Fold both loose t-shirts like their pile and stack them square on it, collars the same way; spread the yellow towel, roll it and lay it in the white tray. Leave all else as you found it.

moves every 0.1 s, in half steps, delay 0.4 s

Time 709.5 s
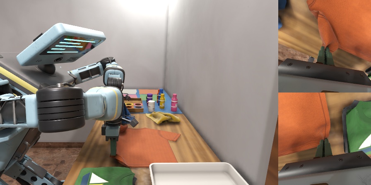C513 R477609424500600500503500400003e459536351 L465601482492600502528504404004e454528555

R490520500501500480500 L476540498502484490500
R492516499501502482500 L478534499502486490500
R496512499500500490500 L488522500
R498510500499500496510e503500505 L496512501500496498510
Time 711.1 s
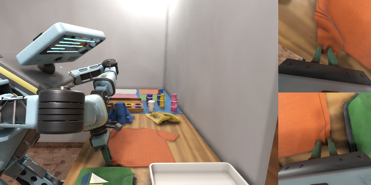C513 R472617424526597501503500400029e459538350 L455617482505600503546500411029e457532552

R500492500499492504500 L502496500500508502500
R500486500499486508500 L502488500497514504500
R500476500500482512500 L502476500497516504500
R500468500500480512500 L502466500497518504500
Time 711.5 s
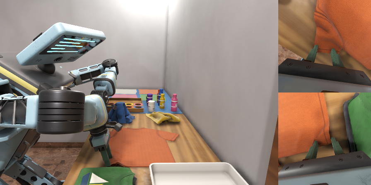C513 R472617424526597501503500400044e459538350 L455617482505600503546500411044e457532552

R500460500498482510500 L502460500499518504500
R498460500498480510500 L502460500499518504500
R500474500497474508500 L502474500499524504500
R502492498495468505497 L500490500500530502497
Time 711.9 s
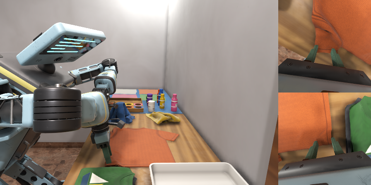C513 R473613424519598503513500401044e458536349 L455613482502600501537500407044e456531554

R503500496495464503500e497496495 L500500500500534500500
R503500496497464504500 L500502498500534500500e500498498
R501500496498464502500 L500500498500534500500
R502500498498464502497 L500498500500534500500
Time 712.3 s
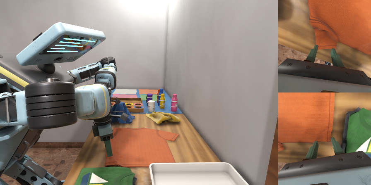C513 R473606423513599504531500405044e456533347 L455606482500600500521500402044e454528556

R502500498495464503500 L500500500500534500500
R502500498495464503500 L500502500500534500497
R503502496496464501500 L500502500500534500500
R503500496498466502500e500500502 L500500498500534500496
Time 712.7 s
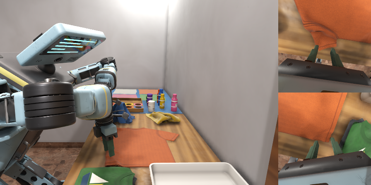C513 R473607423510599505555498417038e455533346 L455606482500600500495500400041e454528556

R502500498497466504500 L500498498500534500500
R502500498495464503496 L500500500500534500500
R501500496496464501500 L500500500500532500500e500500498
R503500496498464502500 L500500500500534500500
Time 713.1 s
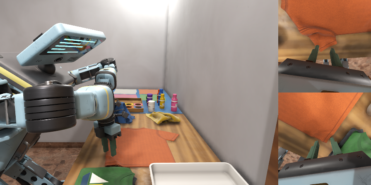C513 R474607422507600504576497435038e455534346 L455607482500600500470500405037e454530556

R503500496497464504500 L500500500500534500500
R500500498495466503497e509556493 L500500500500534500497
R500500500498478502500e511610492 L500500500500530500500
Re505600491 L500500498500526500500
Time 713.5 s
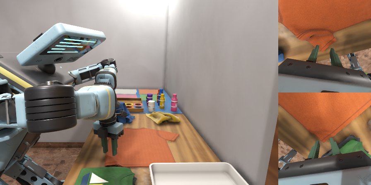C513 R474607422504600503590498457034e456534346 L455606481500600500447500415037e454530556

R501500496500500498500 L500500498500522498500
hold
L498500500500502500500
hold
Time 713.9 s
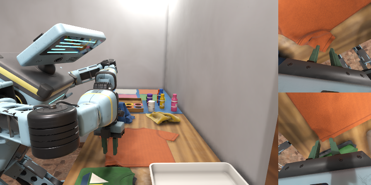C513 R474606421502600503597499476031e457546345 L455606481500600500428499431034e454531557

hold
R500500500500542502500 L502502500500504500497
R500500502502586502497 L502506502500506500497
R500500502504602501500 L502508502500506500500
R500502500504602501500 L500506502500508500500
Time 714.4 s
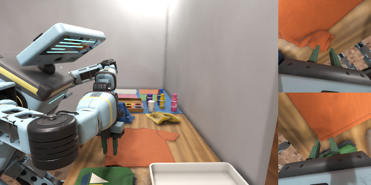C513 R474607421503600502597498476031e457552344 L455607481500600500423500436034e454531556

R500502498504604503500 L500506502500508500500
R500500500504604503500e500496500 L500506502502508500500
R500500500504604503500 L502506502502508500500
R500500500502602502500 L502506502500508500500
